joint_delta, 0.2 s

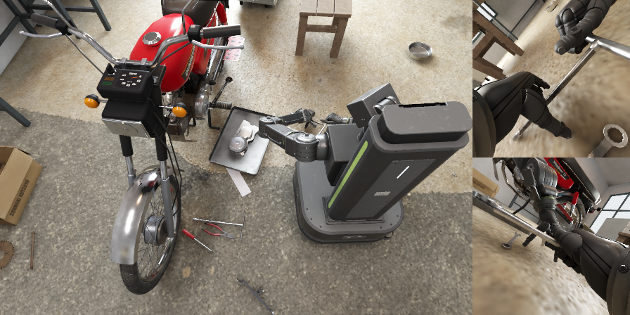R joints 40 29 -84 66 12 26 45, 495 -1 34, 18 63 -76, 46 63 63, 0, tips 46 84 65, 20 39 46, 4 38 44, -10 36 40, -25 37 41. L joints 53 32 -94 82 27 -29 47, 529 72 19, 6 -3 -100, -82 57 -7, 60, tips 13 10 103, 13 -87 104, 5 -37 62, -8 -34 55, -18 -33 50. Torso joints 38. Base. Camera -525 422 1551, 47 6 -88, -1 -100 -7

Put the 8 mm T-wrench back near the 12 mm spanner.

R499501502503502496500500t500500500i500503499m500503500r500502499l500501500 L507506499515509494497493t500492500i499505500m500501500r500500499l501501500 B500500500
